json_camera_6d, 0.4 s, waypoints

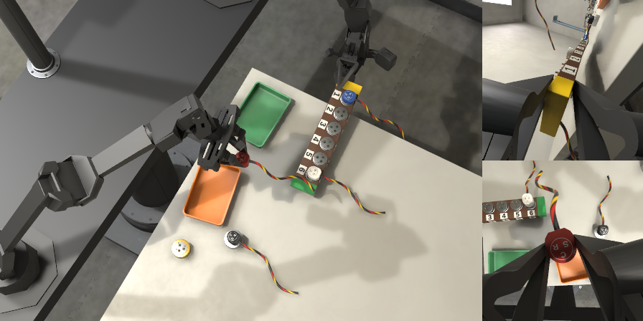R -3 -5 1752, 44 49 75, -33 87 -37, 28. L 248 -180 1996, -30 84 -45, -1 46 89, 23. Camera 2690, -7 -33 -94
{"right": {"position": [-0.003, -0.005, 1.752], "rotation": [0.835, 0.083, -0.544, -0.328, 0.869, -0.370], "gripper": 0.028}, "left": {"position": [0.248, -0.180, 1.996], "rotation": [-0.954, -0.272, 0.127, -0.014, 0.463, 0.886], "gripper": 0.023}}

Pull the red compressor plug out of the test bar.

{"right": {"position": [-0.003, -0.005, 1.752], "rotation": [0.835, 0.083, -0.544, -0.328, 0.869, -0.371], "gripper": 0.017}, "left": {"position": [0.251, -0.173, 2.023], "rotation": [-0.951, -0.275, 0.144, 0.018, 0.413, 0.911], "gripper": 0.011}}
